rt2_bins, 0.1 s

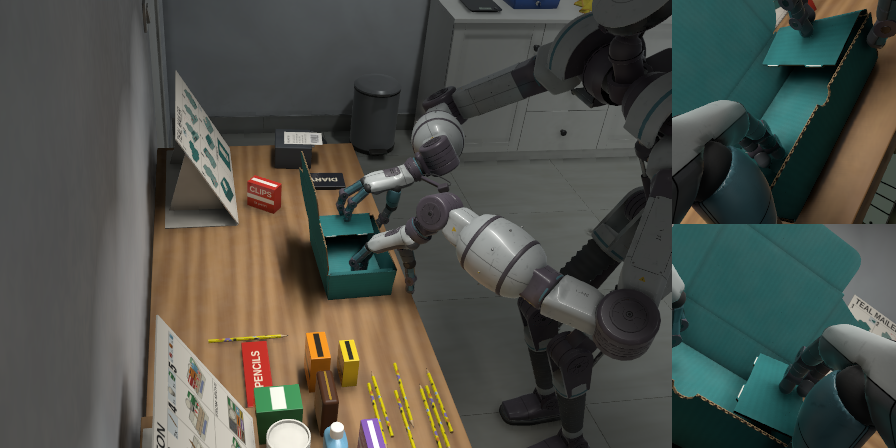R 684 -99 76, 37 -2 -93, 93 -4 37, 73, tips 21 13 153, 30 102 155, 5 111 153. L 681 104 31, 0 11 -99, -83 56 6, 101, tips 21 3 153, 30 -118 155, 7 -119 154. Base. Camera 1207 1431 1147, -23 -79 -56, -97 24 7

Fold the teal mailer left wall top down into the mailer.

0 128 128 128 128 128 128 107 128 128 128 128 128 128 128 128 128 128 128 123 128 128 128 41 128 128 128 128 128 128 128 128 128 128 128 128
